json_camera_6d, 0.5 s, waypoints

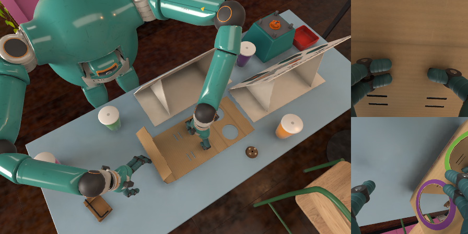R -125 213 871, 46 12 88, 32 -94 -4, 101, tips 0 -60 146, 12 59 147, -12 58 146. L 91 90 1001, -3 44 90, 53 77 -36, 46, tips 0 32 129, 12 -30 130, -12 -31 130. Base. Camera 1706, -1 -43 -90
{"right": {"position": [-0.125, 0.213, 0.871], "rotation": [-0.829, -0.306, 0.468, 0.325, -0.945, -0.042], "gripper": 0.101, "thumb": [0.000, -0.060, 0.146], "index": [0.012, 0.059, 0.147], "middle": [-0.012, 0.058, 0.146]}, "left": {"position": [0.091, 0.090, 1.001], "rotation": [0.849, -0.461, 0.257, 0.527, 0.768, -0.363], "gripper": 0.046, "thumb": [0.000, 0.032, 0.129], "index": [0.012, -0.030, 0.130], "middle": [-0.012, -0.031, 0.130]}, "base": [0.000, 0.000, 0.000]}

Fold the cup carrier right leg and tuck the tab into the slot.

{"right": {"position": [-0.144, 0.185, 0.824], "rotation": [-0.677, -0.581, 0.453, 0.508, -0.813, -0.284], "gripper": 0.102, "thumb": [0.000, -0.061, 0.146], "index": [0.012, 0.059, 0.146], "middle": [-0.012, 0.059, 0.147]}, "left": {"position": [0.092, 0.093, 1.009], "rotation": [0.849, -0.458, 0.263, 0.527, 0.766, -0.368], "gripper": 0.050, "thumb": [0.000, 0.033, 0.130], "index": [0.012, -0.034, 0.136], "middle": [-0.012, -0.032, 0.131]}, "base": [0.000, 0.000, 0.000]}
